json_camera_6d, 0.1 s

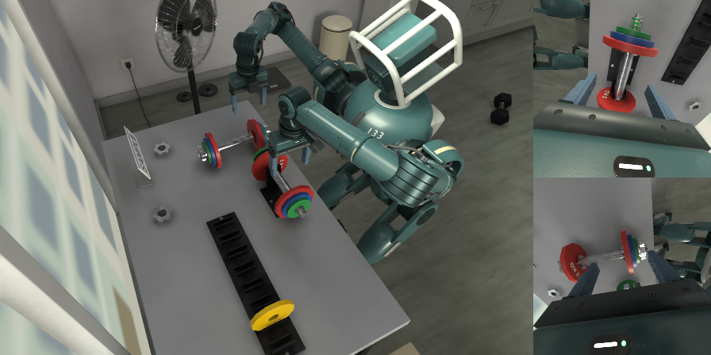R -57 -232 1141, -1 65 76, 90 -32 30, 86. L 62 -34 966, -1 66 75, -90 33 -30, 86. Base. Camera 1732, 1 -66 -75
{"right": {"position": [-0.057, -0.232, 1.141], "rotation": [-0.438, -0.685, 0.582, 0.899, -0.324, 0.296], "gripper": 0.086}, "left": {"position": [0.062, -0.034, 0.966], "rotation": [0.441, 0.679, -0.587, -0.897, 0.327, -0.296], "gripper": 0.086}, "base": [0.000, 0.000, 0.000]}

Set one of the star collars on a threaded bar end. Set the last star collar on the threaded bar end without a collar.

{"right": {"position": [-0.057, -0.232, 1.141], "rotation": [-0.438, -0.685, 0.582, 0.899, -0.324, 0.296], "gripper": 0.086}, "left": {"position": [0.062, -0.033, 0.966], "rotation": [0.441, 0.679, -0.587, -0.897, 0.328, -0.296], "gripper": 0.086}, "base": [-0.004, -0.029, 0.000]}
